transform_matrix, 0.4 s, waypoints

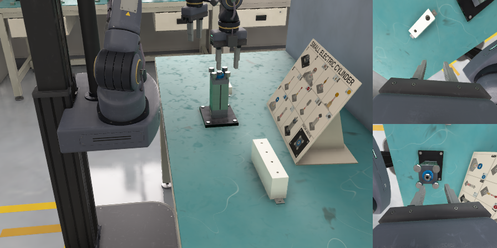R 411 -20 206, 0 0 -100, 99 11 0, 49. L 340 273 224, 0 0 -100, -71 -71 0, 43. Base. Camera 136 -1270 680, 9 87 -48, 99 -11 -1
right matrix: -0.114 0.993 -0.003 0.411 0.993 0.114 -0.001 -0.020 -0.001 -0.003 -1.000 0.206; gripper: 0.049
left matrix: 0.708 -0.706 0.000 0.340 -0.706 -0.708 0.000 0.273 0.000 0.000 -1.000 0.224; gripper: 0.043
base: 0.000 0.000 0.000

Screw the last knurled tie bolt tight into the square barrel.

right matrix: -0.350 0.937 -0.001 0.371 0.937 0.350 0.000 -0.021 0.000 -0.001 -1.000 0.267; gripper: 0.070
left matrix: 0.708 -0.706 0.000 0.340 -0.706 -0.708 0.001 0.273 -0.001 -0.001 -1.000 0.224
